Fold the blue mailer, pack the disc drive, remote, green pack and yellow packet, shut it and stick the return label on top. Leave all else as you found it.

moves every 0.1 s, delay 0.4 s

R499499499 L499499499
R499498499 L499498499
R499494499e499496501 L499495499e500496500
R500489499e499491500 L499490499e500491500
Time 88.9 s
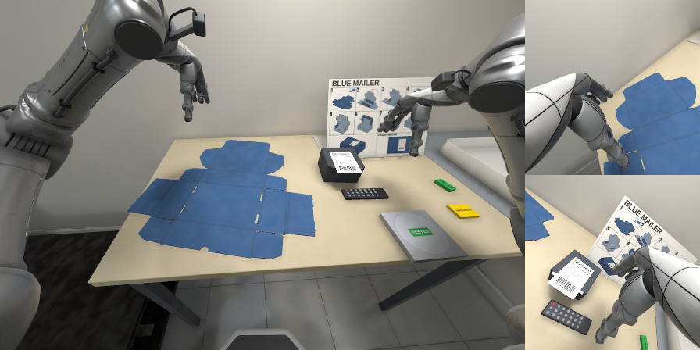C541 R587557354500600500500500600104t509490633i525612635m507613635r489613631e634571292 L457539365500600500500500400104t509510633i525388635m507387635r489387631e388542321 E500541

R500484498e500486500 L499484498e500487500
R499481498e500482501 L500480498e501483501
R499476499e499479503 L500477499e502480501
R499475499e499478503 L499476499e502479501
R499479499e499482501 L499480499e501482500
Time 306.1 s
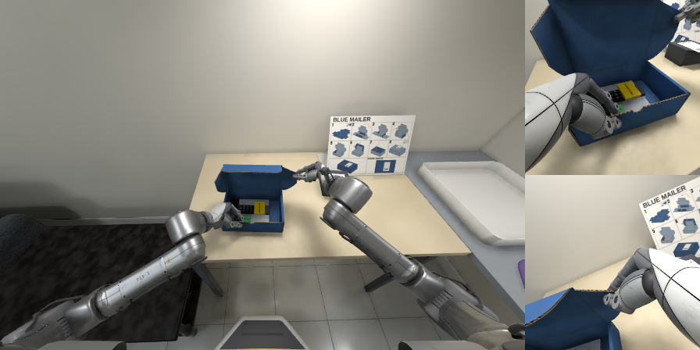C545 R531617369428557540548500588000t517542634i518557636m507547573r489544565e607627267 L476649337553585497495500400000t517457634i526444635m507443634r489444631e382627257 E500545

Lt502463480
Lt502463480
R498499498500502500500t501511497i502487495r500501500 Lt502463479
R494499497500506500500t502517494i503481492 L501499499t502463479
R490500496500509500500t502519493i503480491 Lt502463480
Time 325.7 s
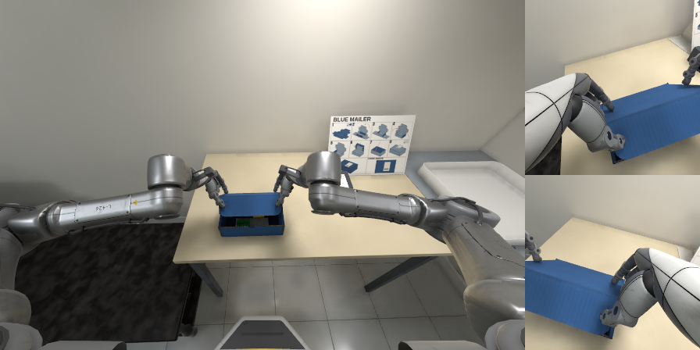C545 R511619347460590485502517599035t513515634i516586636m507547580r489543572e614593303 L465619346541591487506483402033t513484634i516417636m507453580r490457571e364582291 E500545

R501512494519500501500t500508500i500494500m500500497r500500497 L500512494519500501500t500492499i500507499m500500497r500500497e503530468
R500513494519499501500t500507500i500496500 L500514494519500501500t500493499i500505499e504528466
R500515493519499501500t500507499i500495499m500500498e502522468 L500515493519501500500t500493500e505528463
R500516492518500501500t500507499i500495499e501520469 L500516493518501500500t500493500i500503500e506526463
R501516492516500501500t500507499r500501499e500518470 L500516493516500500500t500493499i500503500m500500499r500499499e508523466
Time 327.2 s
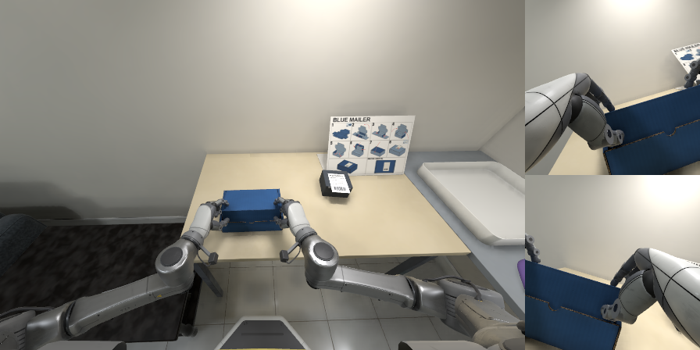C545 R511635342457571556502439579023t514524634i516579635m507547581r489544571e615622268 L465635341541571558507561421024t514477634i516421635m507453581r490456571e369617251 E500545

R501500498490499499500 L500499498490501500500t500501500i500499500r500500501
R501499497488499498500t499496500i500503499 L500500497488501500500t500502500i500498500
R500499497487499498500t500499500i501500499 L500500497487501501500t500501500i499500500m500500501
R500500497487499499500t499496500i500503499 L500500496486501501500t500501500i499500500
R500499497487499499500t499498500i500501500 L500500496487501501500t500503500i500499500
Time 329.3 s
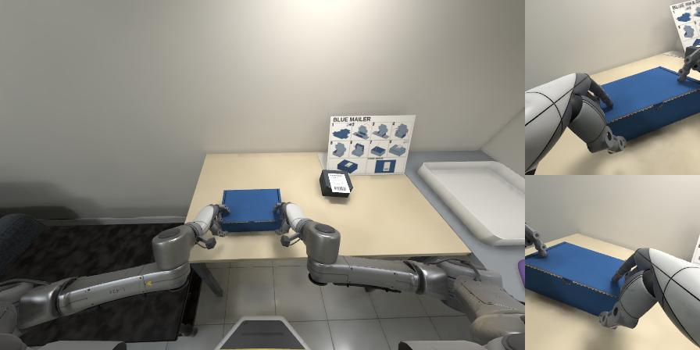C545 R511644337459589521497475597039t512513634i516590635m507547580r489544571e617616276 L465644335540589523503524403039t512487634i517409636m507453580r490456571e365608263 E500545

R509481504i500499500 L492481503i500501500
R513479508i500501500e512481509 L490478507
R518481510503501499500t500501500i500497500e514481505 L491479512499503501500i500503501
R525487507508503497500t501504500i500494500e514488492 L499483516497508502500t500498500i500505500
R530494503511505495500t501507500i500490500e515496480 L507487518495511503500i500505500
R534498500514507494500t502510500i500495500e514499474 L511488519495514503500t500498500i500505500
R537501501515508493500t502509500i500495500 L513488520495516503500t500498500i500505500
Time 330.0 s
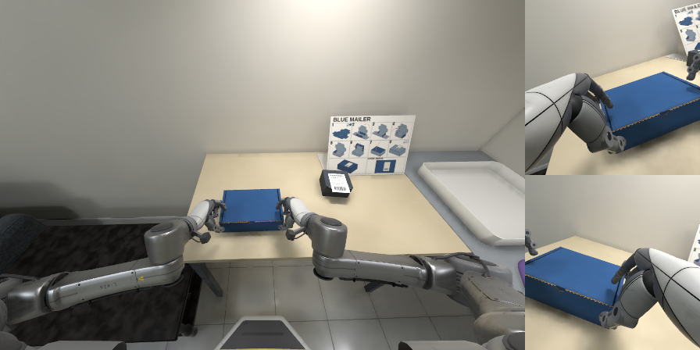C545 R514638339459589521497476597038t512513634i516586635m507547580r489544571e620611279 L461638337540589523503524403038t512487634i516412635m507453580r490456571e361603265 E500545

R539503502515507493500t499499500 L514488520494516504500t500498500i500505500
R541504503515507493500t500510498i501484497m500500498r500500498e515496469 L514488520494516504500t500497500i500505500
R542504503516507494500t500499500i500499500m499500500r500499500e514493472 L514488520494516504500t501496500i500505500
R542505503516507494500t500503501i499502501r500500501e512493475 L514489520494516503500t501496500i500505500
R542505503516508493500t500507499i501496499m500499500r500500501e510494477 L514489520494516503500t501495500i500505500
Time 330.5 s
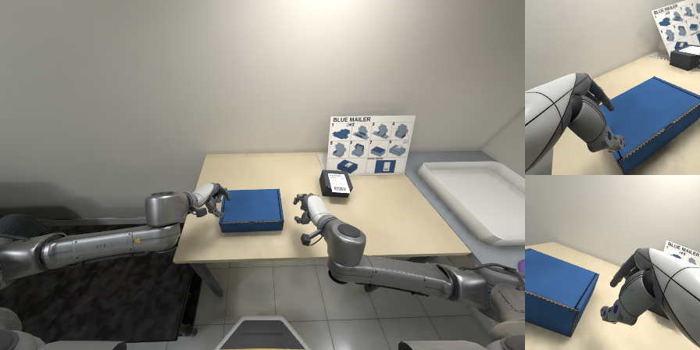C545 R531634342470585543503456590024t514523634i516578635m507547580r489544571e628608268 L465631347539592507480516403032t513485634i516419635m507453580r490456571e359587281 E500545

R542504503516508493500t500499500i500502500m501500500e508494480 L511489516495514503500t501495500i500505500
R542504503515507493500t500499500e507493483 L506493509t501495500i500505500
R542504503515507493500m500500501e506494487 Lt501495500i500505500
R540504503515507493500e504496491 L499499498500500500500t501495500i501506500
R536506506513506494500e501499496 Lt501495500i501506500
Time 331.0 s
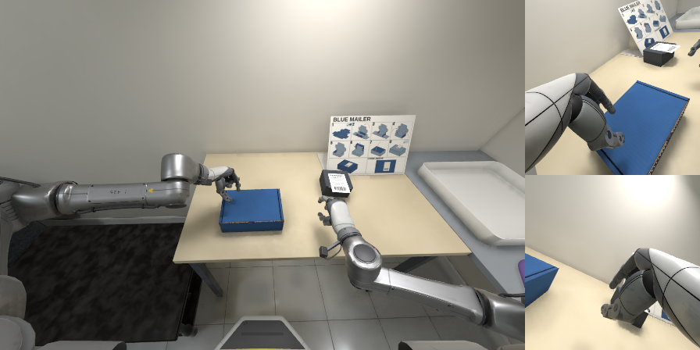C545 R552636345486574566507434575019t514525634i516574635m506547580r489543571e636604253 L471626356532594488454504411025t514480634i516426636m507453580r490456571e366566301 E500545

R526511512509505496500e496505503 Lt501495500i501506500
R516515518505503498500 Lt501496500i500506500
R507517522502502499500 Lt501496500i500506500
R502515519 Lt501496500i501506500
R500507509 Lt501495500i501505499
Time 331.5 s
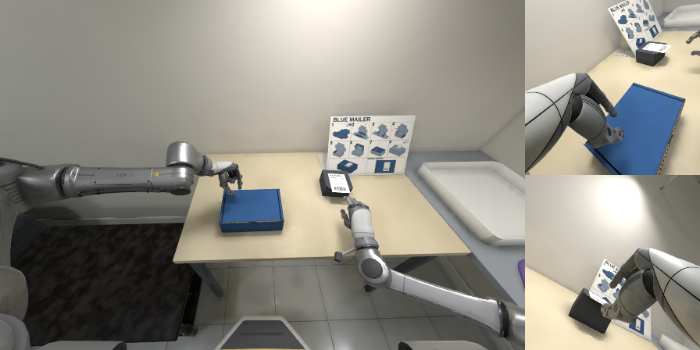C545 R575637348504553585505415553019t515526634i517575635m507547580r489543571e639600246 L474624359529594481446500416013t515472634i517434636m507453580r490456571e368561305 E500545

R500501502500500500500 Lt501495500
R500498499 Lt501495500
L500499499t501496500
Lt501496500
Lt501496500
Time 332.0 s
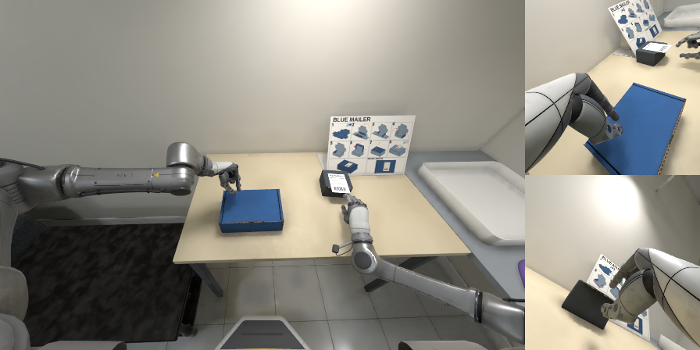C545 R582645358509547588505412547019t515526634i517575635m507547580r489543571e635606251 L474625359529594481446500416001t516465634i518444636m507453580r490456571e368562305 E500545

R499499498 Lt501495500
Lt501495500
Lt500496499i500503499
Lt500496498i500505499m500500497r500500498
Lt501496498m500500496r500500497
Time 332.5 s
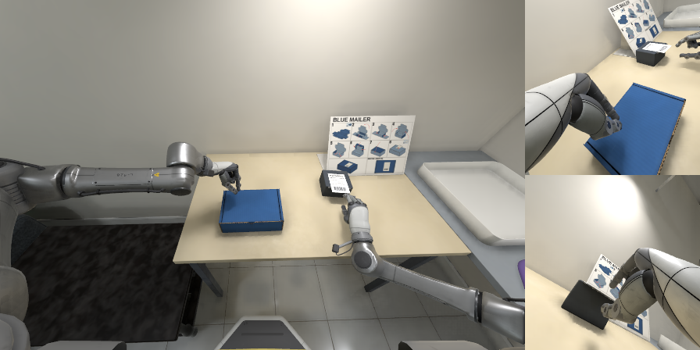C545 R582645358509547588505412547019t515526634i517575635m507547580r489543571e635606251 L474625359529594481446500416000t517460634i518445635m507453580r490456571e368562305 E500545

R499499500 Lr500500497
R500499507 Lm500500497r500500497
R501499516t500501500 Li501504499m500500497r500499498
R502499521 Lr500499498
R502499522t500505499i500497499m500500499r500500499
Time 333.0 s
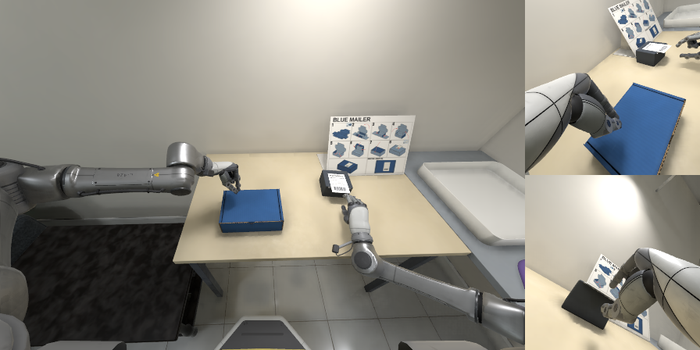C545 R582645358509547588505412547019t515526634i517575635m507547580r489543571e635606251 L474625359529594481446500416000t517457634i518445636m507453578r490456569e368562305 E500545

R501499519t500500501i499501500m500501500r500500501
R501499516t500503500i499498500r500500501e497500514
R501499513t500503501i499498501
R501499510t501505500
R500499505i500495500 Li500503499
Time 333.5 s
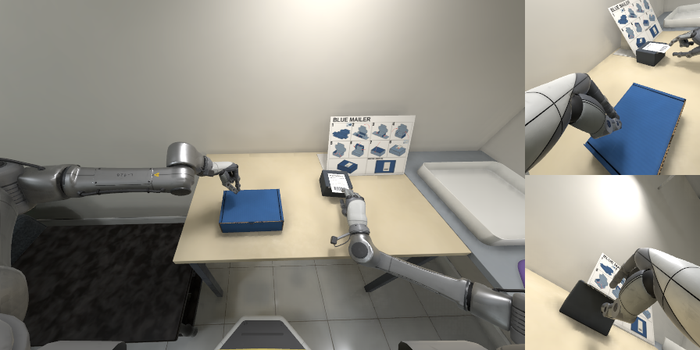C545 R583645367509547588505412547017t515527634i517574635m507547580r489543571e633607256 L474625359529594481446500416000t517458634i518445635m507453574r490455566e368562305 E500545

Rt501504499i501495499r500500499 Lt501496499
Rt500501500i500498500
Rt500502500i500497500 Li501503499
Rt500503500i500496500
Rt501504500i501495500 Li501502499
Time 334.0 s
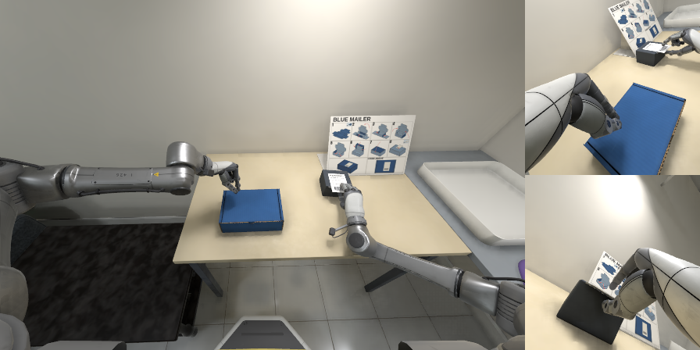C545 R583645373509547588505412547011t516532634i516571636m507547580r489543572e632607260 L474624359529594481446500416000t517458634i518445635m507453574r490455565e368561305 E500545

Rt501504500i501495500 Lt501496499i500499500m500500501r500501501
Rt501504500i501496500 Lm500500503r500501502
Rt500504500i500495500 Lr500501503
Rt500504500i500495500 Lt501496499m500500503
Rt500504500i500495500 Lr500500502
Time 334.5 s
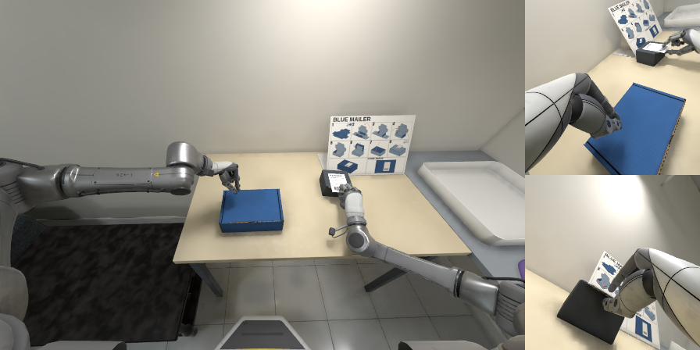C545 R583645373509547588505412547004t516536634i517565635m507548580r489543571e632607261 L474624359529594481446500416000t517459635i519447635m507453574r490455565e368561305 E500545

Rt501504500 Li500498500
Rt500502499i501496499
Rt501507497i502491496m500499497r500500498
Rt501512495i503486494r500500497
Rt501513495i502485494m500500496r500500497 Lt501497498
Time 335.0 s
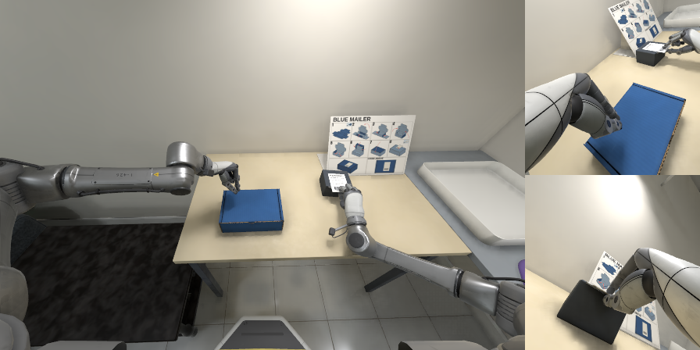C545 R583645373509547588505412547000t517541634i517559636m507548580r489543571e632607261 L474624359529594481446500416000t517459635i519447635m507453578r490456569e368561305 E500545

Rt501511496m500500497r500500497
Rt500511496m500500497r500500497 Lt501496498
Rt501511496m500500497r500500497 Lt501494499i500500499m500500499r500500499
Rt501511496m500500497r500501497 Lt501494499m500500498r500500498
R499499497t501511496m500500497r500501497 Lm500500497r500500497
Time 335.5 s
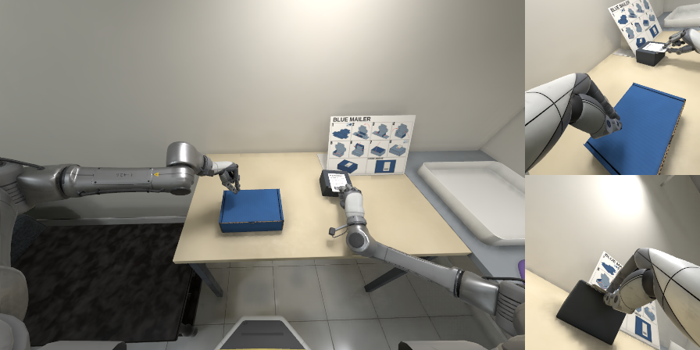C545 R583645373509547588505412547000t518544633i518558635m507547577r489544568e632607261 L474624359529594481446500416000t517459635i519447635m507453578r490456569e368561305 E500545

R499497492501500500500t501511496m500500497r500501497 Lt501495498i500499500r500499498
R498495486503500499500t501511496m500500497r500501497 Lt501496498i500498500m500500499
R498492480504500499500t501511496m500500497
R498490476505500500500t500511496m500501498r500501499 Lt501495499i500499500
R498489476505499500500t500511496m500501498r500501499 Lt501495499
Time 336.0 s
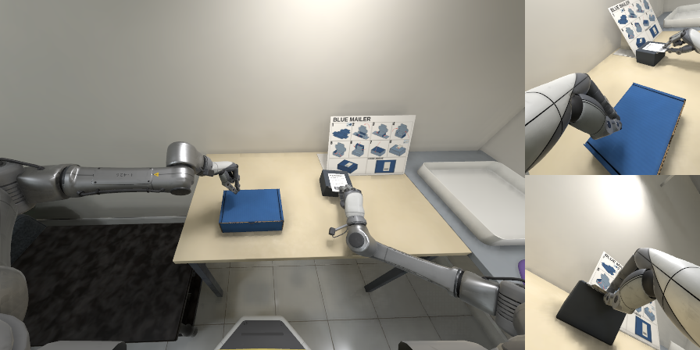C545 R583645373509547588505412546000t518544633i518558635m507547572r489544564e632607260 L474624359529594481446500416000t517459634i519447635m507453576r490456567e368561305 E500545

R498489475506500499500t500511496 Lm500500499r500500499
R497487474506500499500t500511496 Lt501495498
R496483470507500500500t501512496e506494488
R496477468508500499500t500512496
R490476472507499499500t500512496 Li500498500
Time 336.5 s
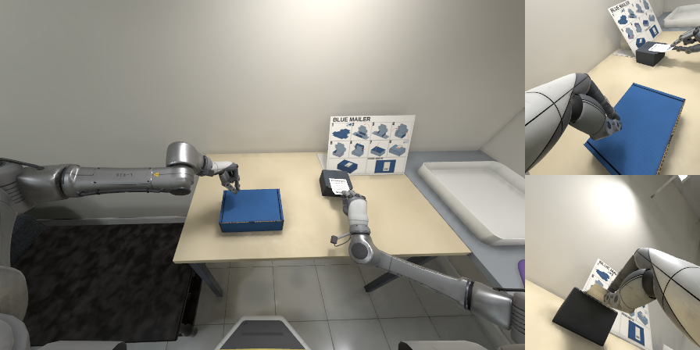C545 R582641364509540591504408540000t518545633i518556635m507548569r489546560e634606255 L474624359529594481446500416000t517459634i519447635m507453575r490455566e368561305 E500545

R476482480506498500500t500512496 Lt501496499i500498500
R463488487504498500500t500511496 Li500498500
R454493493502498500500t500511496 Li500498500
R449495495501497500500t500511496e478526513 Li500498500
R448496496501496500500t500511496 Li500498500
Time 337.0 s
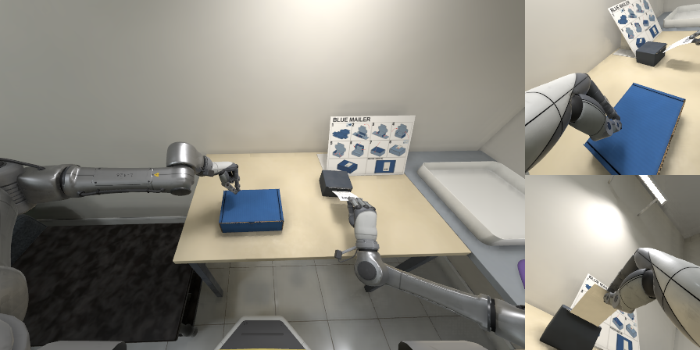C545 R580631349509529595502404529000t518544634i518556635m507548568r489546560e637603247 L474624359529594481446500416000t517459634i519447635m507453574r490455565e368562305 E500545

R449497496501496500500t500511496 Li500498500
R449497496501496500500t500511496 Li500498500
R448496496500496500500t500511496 Li500498500
R448496496500496500500t500511496e468522516 Li500498500
R449497497501496500500t500511496
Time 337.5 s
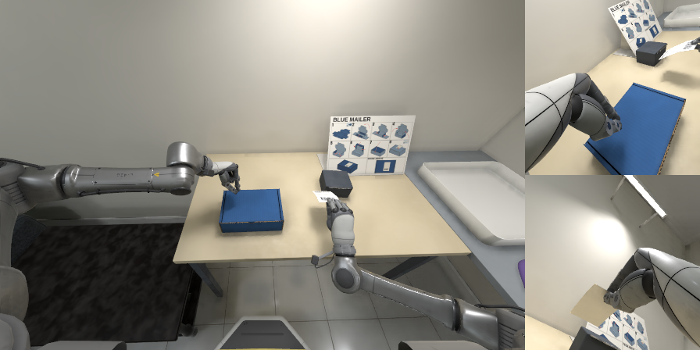C545 R555627345505525597501403525000t518544634i518556635m507548568r489546560e627616251 L474624359529594481446500416000t517460634i519447635m507453574r490455565e368562305 E500545

R449499499501496500500t500511496
R449500501500497500500t500511496
R449502503t500511496
R449504505t500511496e454515516 Lt501496498
R449505506t500511496e453511517 Li500497500
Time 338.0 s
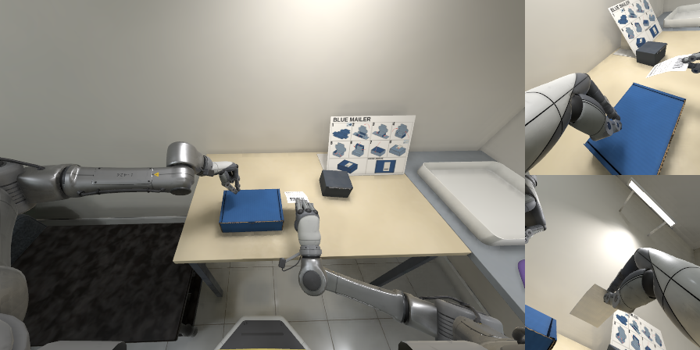C545 R527625344499524597500403524000t518544634i518556635m507548568r489546560e609630258 L474624359529594481446500416000t517460634i520447635m507453574r490455565e368562305 E500545

R457504505t500511496e460508513 Li500497500
R478502502t500511496 Li500497500
R496500499t500511496 Li500497500
Rt500511496 Li500497500
Rt500511496 Li500497500
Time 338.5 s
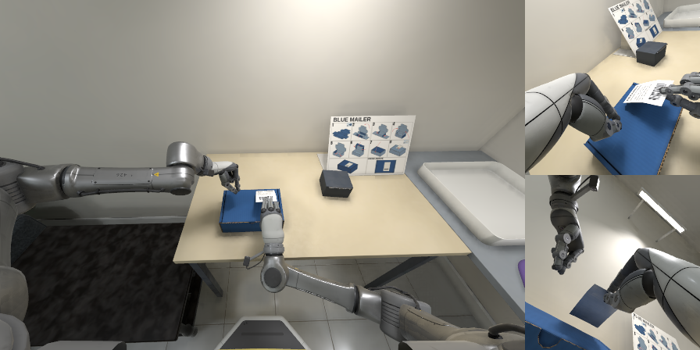C545 R501627346497523597499403523000t518544634i518556635m507548568r489546560e584639265 L474624359529594481446500416000t517460634i520447635m507453574r490455565e369561305 E500545

Rt500511496 Li500497500
Rt500511496 Li500497500
R502500499t500511496 Li500497500
Rt500511496 Li500497500
Rt500511496 Li500497500
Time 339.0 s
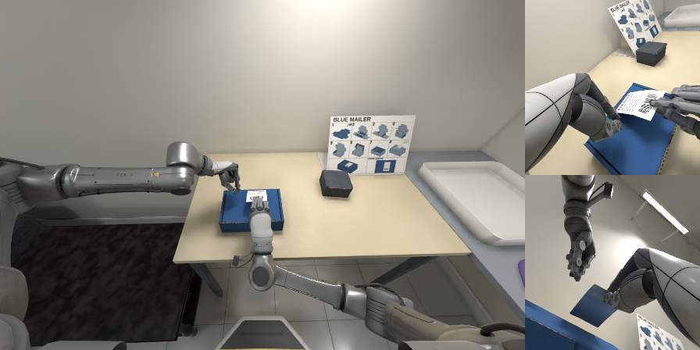C545 R493627347497524597499403524000t518544634i518556635m507548568r489546560e578640267 L474624359529594481446500416000t517460633i520447635m507453574r490455565e368561305 E500545

Rt500511496 Li500497500
Rt500511496 Li500497500
Rt500511496 L502499499i500497500
R501504499498500500500t500511496 L511504501i500497500
R501510498496501500500t500511496 L522510504i500497500
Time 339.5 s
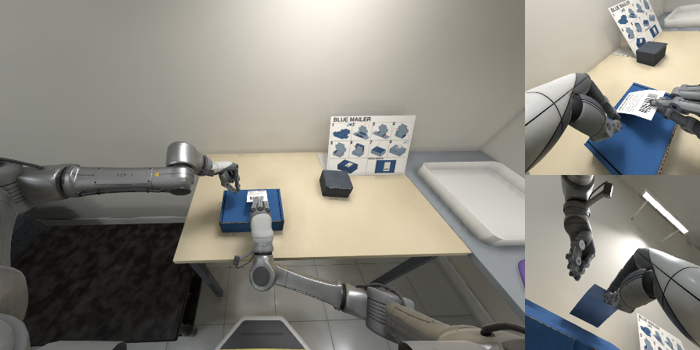C545 R493628347496524597499403524000t518544634i518556635m507548568r489546560e579640267 L474624359529594481446500416000t517460633i520447635m507453574r490455565e369561305 E500545

R501512497495501500500t500511496 L528514506i500497500e522516518
R501511496494500500500t500511496 L530514506i500497500
R501510495494500500500t500512496 L527513505i500497500
R501509495495500500500t500512496 L523513503i500497500
R501506496t500511496 L515513501i500497500
R500502498499500500500t500511496 L507512500i500497500
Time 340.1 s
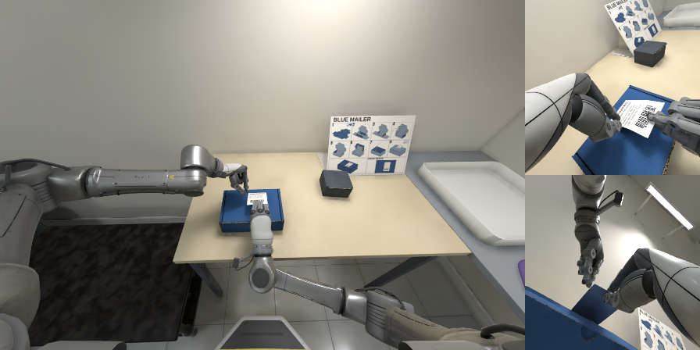C545 R493632346497530595499405530000t518544634i518556635m507548568r489546560e578641265 L483629361529594481446500416000t517460633i520447635m507453574r490455565e375566310 E500545

Rt500511496 L502508500i500497500
Rt500511496 L500503499500501500500i500497500
Rt500511496 Li500497500
Rt500511496 Li500497500
Rt500511496 Li500497500
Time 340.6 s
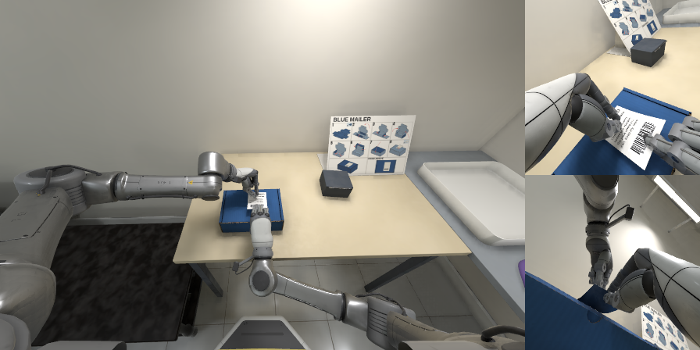C545 R493636345497536593499407536000t518544634i518556635m507548568r489546560e578642261 L491636363529594481446500416000t517460633i520447635m507453574r490455565e383575314 E500545

R501499499t500511496 Li499497500
Rt500511496 L501500499i499497500
Rt500511496 L501504499i500497500
R501499500t500511496 L501508499i500497500
R501499501t500511496 L500509499i500497500
R500499501t500511496 L500509499i500497500
R500499501t500511496 L500509499501499500500i500497500
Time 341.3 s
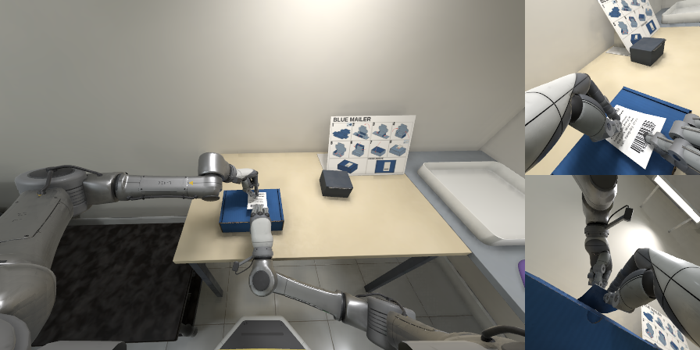C545 R493636345497536593499407536000t518544634i518556635m507548568r489546560e578642261 L491637363529594481445500417000t517460633i520447635m507453574r490455565e383575314 E500545

R500499501t500511496 L501508499i500498500
Rt500512496 Lt503487495i502509495
R501499500t500512495 L501504498t506474487i505524485m500500499
Rt500512496 Lt508463479i507535475m500499497r499499498
Rt500511496 Lt508464481i506535477m500500497r500499497
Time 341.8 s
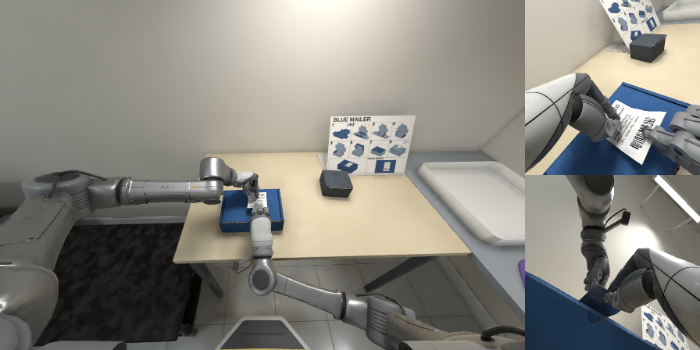C545 R493636346497536593499407536000t518544634i518556635m507548568r489546560e577642262 L491642363529594481445500416000t517459633i520446635m507453574r490455565e384579314 E500545

Rt500511496 Lt499507502i500494502m500500503r500501503
Rt500511496 Lt499506502i500496502m500501509r500502508
Rt500511496 Lt500502502i500497501
Rt500511496 Lt499502502i499499501
Rt500511496
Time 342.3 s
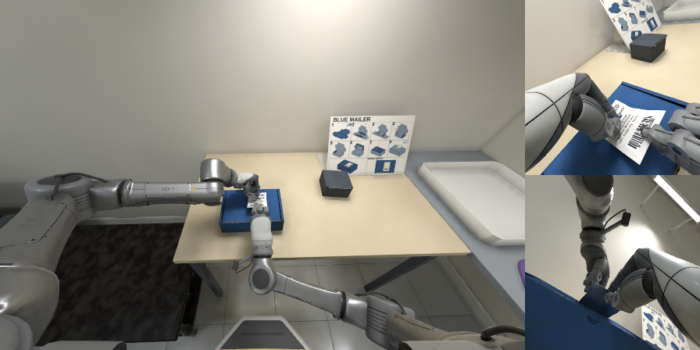C545 R493636346497536593499407536000t518545634i518556635m507548568r489546560e577642262 L491642364529594482445501416000t518455632i518446634m507452571r489455564e384580314 E500545

Rt500511496 Lt500500501
Rt500511496
Rt500512496 Lt500499501
Rt500507497i501492497 Lt500498501i500501500
Rt500501500i500499500 Lt500497499i501506498
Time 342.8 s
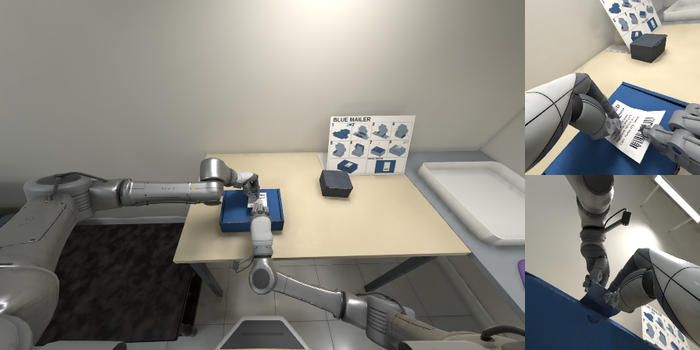C545 R493636346497536593499407536000t518544634i518556635m507548568r489546560e577642263 L491642364529594482445501416000t517457633i518444636m507453580r489457572e384579314 E500545

Rt500499500i500501500 Lt502481492i504523490m500500497r500500497
Lt504467483i507536480
Rt500499500i500501500 Lt505461478i508540475m500500496r500500497
R501499500t500499500i500501500 Lt505461478m500500497r500500497
Rt500498500i500502500 Lt505462478i508539475m500500497r500500497
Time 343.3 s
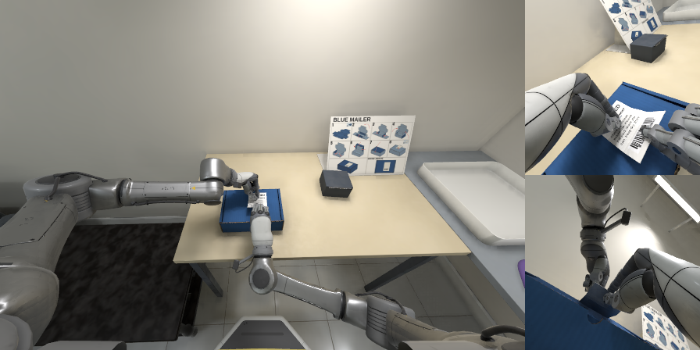C545 R493636346497536593499407536000t517544634i518556635m507548568r489546560e577642263 L491642364529594482445500416000t518455634i518443636m507453580r489457572e384579314 E500545

R501499499t499497500i499503500 Lt505462478m500500497r500500497
R501499499t499497500 Lt505462478m500500497r500499497
Rt500497500 Lt505462479m500500497r500499497
R501499500i500501500 Lt505462479m500500497r500499497
Rt500498499 Lt505462478m500500497r500499497
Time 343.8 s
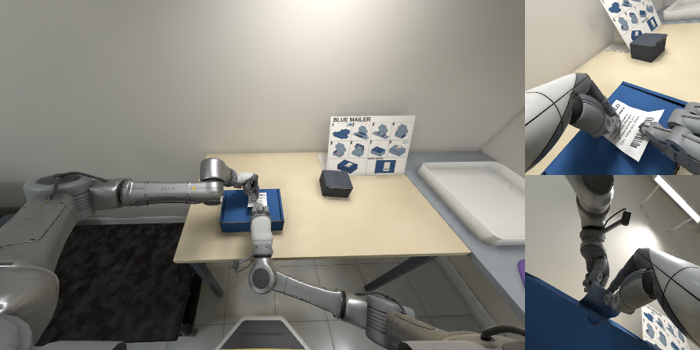C545 R493636346497536593499407536000t517542634i518558635m507548568r489546560e577642263 L491642364529594482445500416000t518455634i519446635m507453576r489456567e384579314 E500545

Rt500497500i500503500m500500501r500499501 Lt505462478m500499497
Rt499495500i499504500m500499505r500498505 Lt505462478r500499498
R501499499t499495500i499504500r500499507 Lt505462478r500499499
Rt499496500m500499508r500500507 Lt505462478m500499499
Rt499495500i499504500m500500505r500499506 Lt505462479r500499500
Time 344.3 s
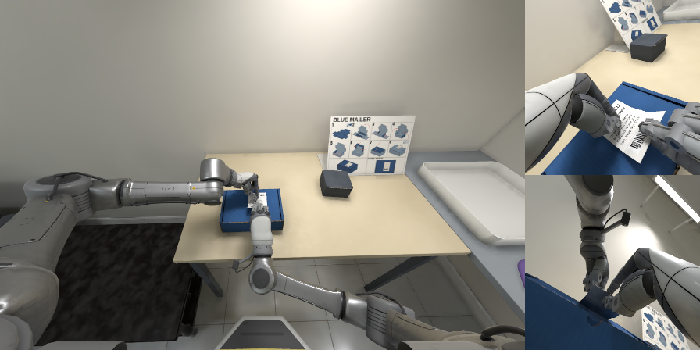C545 R493636346497536593499407536000t517539634i517561635m507548568r489546560e577642263 L491642364529594482445500416000t518455634i518446635m507453571r489455562e384579314 E500545

R501499500t499495501m500501504 Lt505462479
Rm499500502r500499503 Lt505462478
Ri500501500m499500502 Lt505462478
R501499499t500500501m500500502 Lt505462479
Rt500501500m500500502 Lt505462479
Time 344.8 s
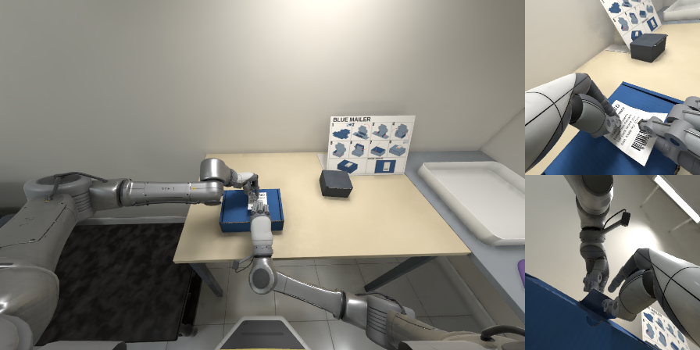C545 R493636346497536593499407536008t516532633i517566635m507547576r489545568e577642263 L491642364529594482445501416000t518455634i518446635m507452568r489454560e384579314 E500545

Rt500502500 Lt505462478
Lt505462478
Rt501502500 Lt505462478
Lt505462479
Lt505462479
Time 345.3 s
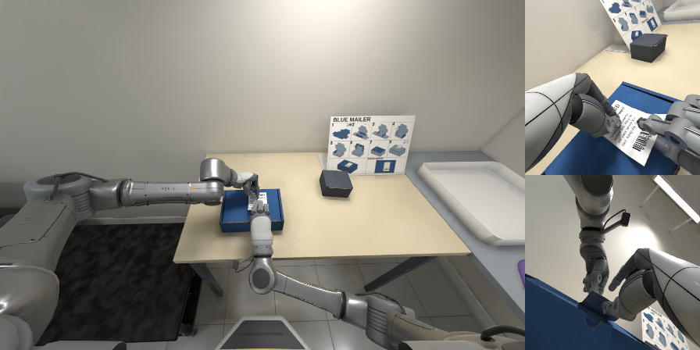C545 R493635346497536593499407536013t515529635i517568635m507547579r489544571e577642263 L491642364529594482445501416000t518455634i518446635m507451568r489453560e384579314 E500545

R501499498t500501500 Lt505462478
R501499496 Lt505462478
R501499494t500501500 Lt505462478
R501498493 Lt505462479
R501498491 Lt505462478
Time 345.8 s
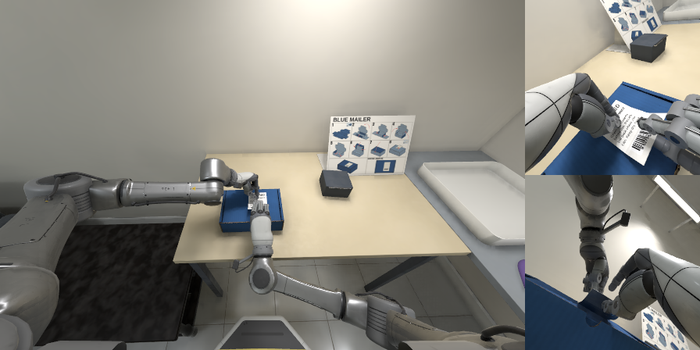C545 R493635346497536593499407536010t515532634i517568635m507547580r489544571e577642263 L491642364529594482445501416000t518455634i518446635m507451568r489453560e384579314 E500545

R501497489t501504499 Lt505462478
R501497489t501504498 Lt505462478
R500498490t501505498 Lt505462478
R500498489 Lt505462478
R500498490 Lt505462478
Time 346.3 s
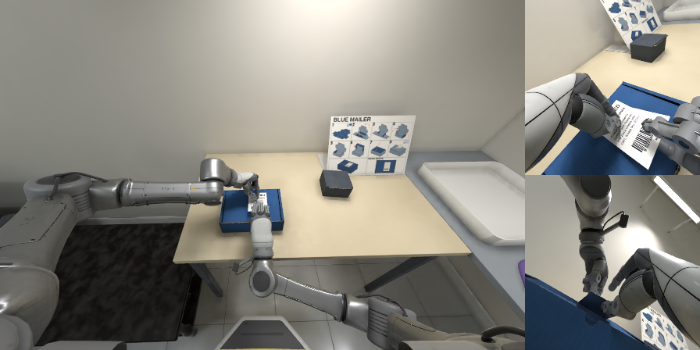C545 R493635344497536593499407536012t515530635i517568635m507547580r489544571e578642261 L491642363529594482445500416000t518455634i518446635m507451568r489453560e384579313 E500545

R501499495t500500501 Lt505462478
Lt505462479
Rt500499501 Lt505462479
Lt505462478
R500499496 Lt505462478
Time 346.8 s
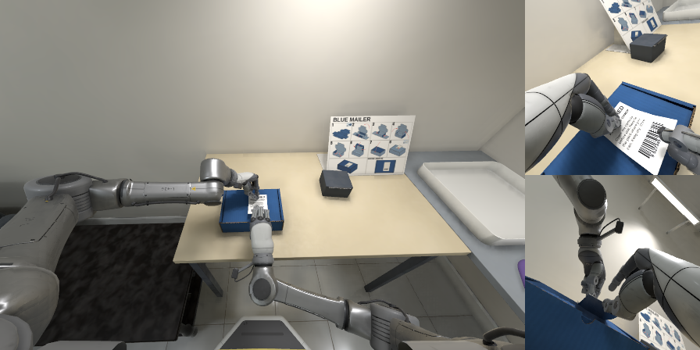C545 R493634339497536593499407536007t516534633i517568635m507547580r489544571e578643258 L491642364529594482445501416000t518455633i518446635m507451568r489453560e384579314 E500545

R501498486 Lt505462478
R502498478 Lt505462478
R502497476e505501489 Lt505462478
R505497480t500497500i500502500 Lt505462479
R511496487499500500500 Lt505462479
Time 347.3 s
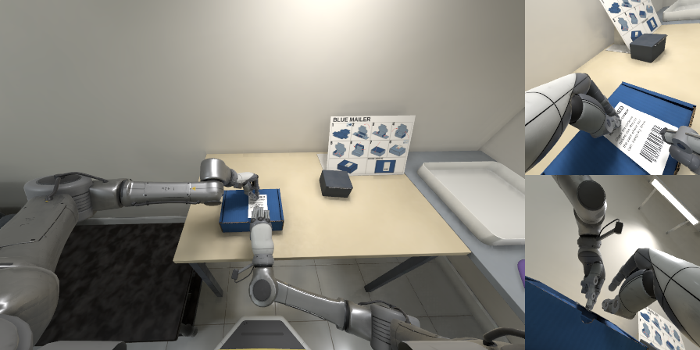C545 R493634339497536593499407536008t516533634i517568635m507547580r489544571e578643258 L491642364529594482445501416000t518455633i518446635m507451568r489453560e384579314 E500545

R516495492498500500500 Lt505462479
R520495495498500500500t499497500i499503500 Lt505462479
R522495497498500500500t500498500 Lt505462478
R522494498498500500500t499496500i499505500 Lt505462478
R522495498498500500500t500499500i500502500 Lt505462478
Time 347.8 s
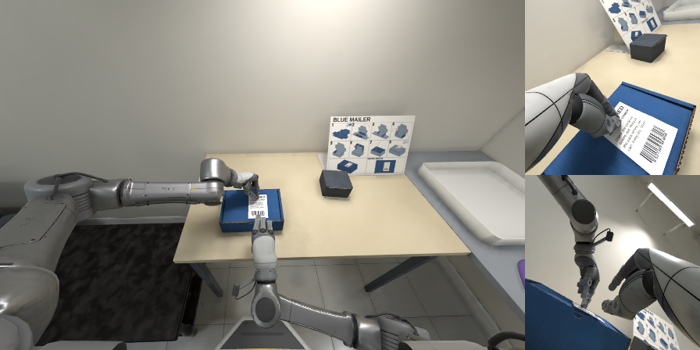C545 R496633328497537593499407537011t515531634i517570635m507547580r489544571e582643251 L491642364529594482445501416000t518455633i518446635m507451568r489453560e384580314 E500545

R522495498498500500500t499496500i500504500 Lt505462478
R522495497t500499500i500501500e521491497 Lt505462478
R522495497498501499500t499495500i500505500e520491498 Lt505462478
R522495498t500499500i500502500 Lt505462479
R521494498498500500500t499496500i500504500 Lt505462478
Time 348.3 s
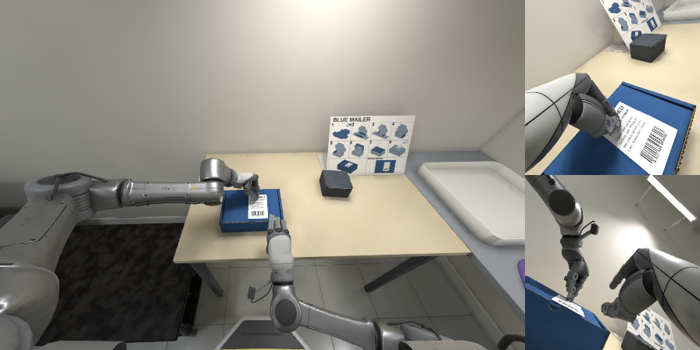C545 R507630326497541591499409541017t515527634i516574635m507547580r489544571e593640247 L491642364529594482445501416000t518455633i518446635m507451568r489453560e384579314 E500545

R521495498498500500500t500499500i500501500 Lt505462478
R522495498498500500500t499496500i499504500 L500503499t505462478
R519495498498501500500t499493500i500507500 L500501499t505462478
R510497498 L500496499t505462479
R502499499 L499491499t505462478
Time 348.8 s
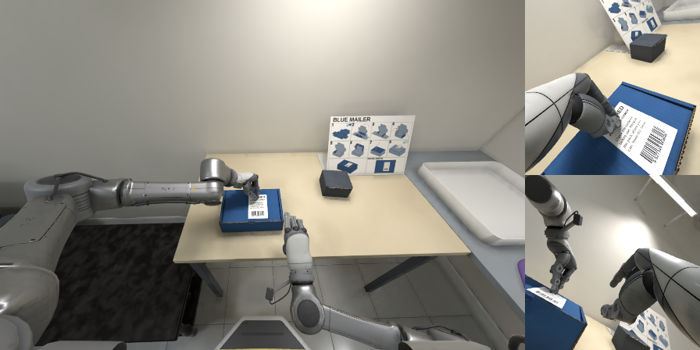C545 R519628325497545589498411545023t514524634i517578635m507547580r489544571e605635245 L491642364529594482445501416000t518455634i518446635m507451568r489453560e384579314 E500545

Ri500501500 L500486499t504465481i507536478
L500487492t505462479i508539475
L501494475t505462479
L501501468t505462479e492507491
L501507480t505462479e496507494
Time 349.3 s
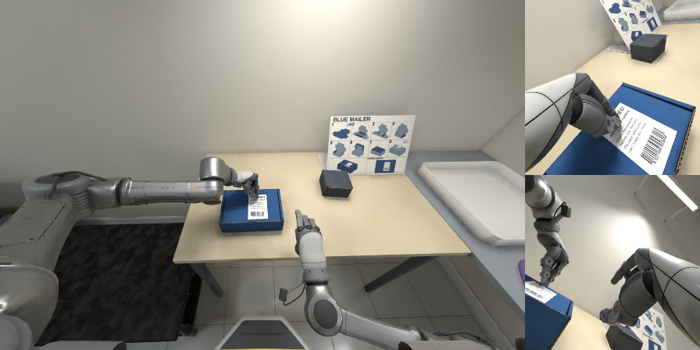C545 R526626324497547588498412547033t513517634i516585635m507547580r489544571e611631242 L491641363529594482446500416000t518455634i518446635m507451568r489453560e383578314 E500545

L500512493t505462479e501508497
L500514499t507468483i507534480m500499498r500499498e503509498
L501511500t505476488i505526486m500499497
L500506499t503484493i503518492r500499498
Lt505476488i505525487m500500499
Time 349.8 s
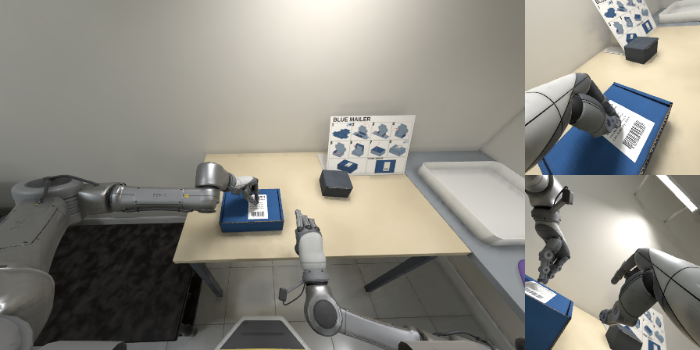C545 R526626324497547588498412547035t513516634i516586635m507547580r489544571e611631242 L491639354529594482446501416000t518455634i518446635m507451568r489453560e380580311 E500545

Lt508463478i509538475m500500502r500500501
Lm500501502
Lt508463479
Li509538476r500501501
Lm500500501
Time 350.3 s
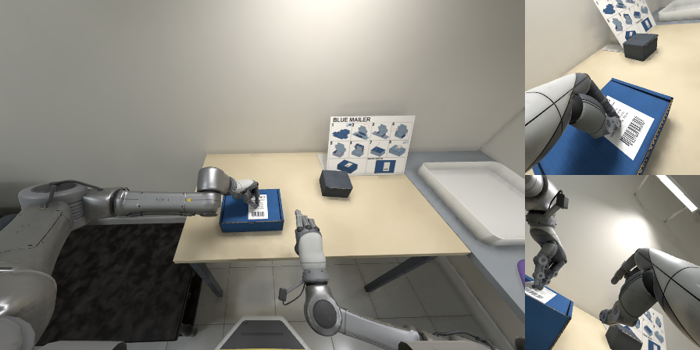C545 R526626324498547588499412547035t513516634i516586635m507547580r489544571e611631242 L492642354529594482445501416000t518455633i518445635m507450565r489453558e381582310 E500545

Lt505462479i509539476
Lt505462479i509539475
Lt505462479
Lt505462479
L500504498t505462479
L500503498t505462479
L500501499t505462479
L500496499t505462479
L500491498t505462479
L500487498t505463479
L500487492t505463479
